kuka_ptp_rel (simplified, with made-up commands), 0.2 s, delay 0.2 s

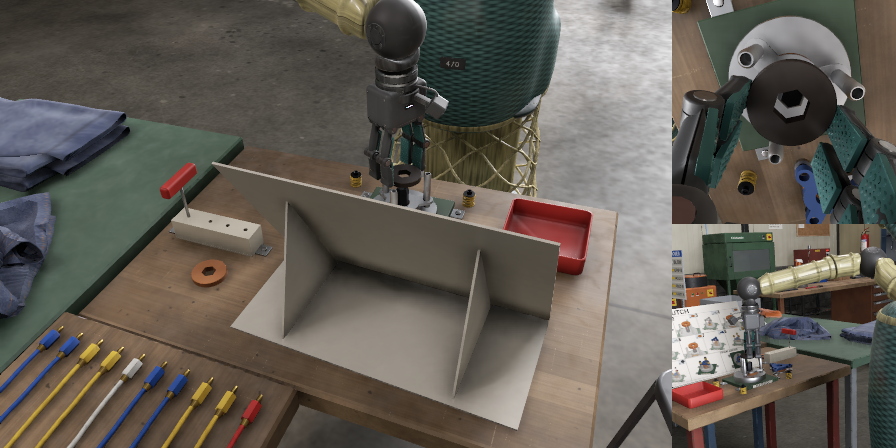R joints 121 22 68 95 118 79 6, 735 33 112, 0 1 -100, 86 -51 0, 56. Torso joints 426. Camera 1534 289 658, -71 -34 -62, -38 92 -7

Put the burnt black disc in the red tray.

PTP_REL {A1 -1.02, A2 -3.78, A3 1.48, A4 -2.67, A5 0.24, A6 0.34, A7 -3.63}
GRIP(46.3)
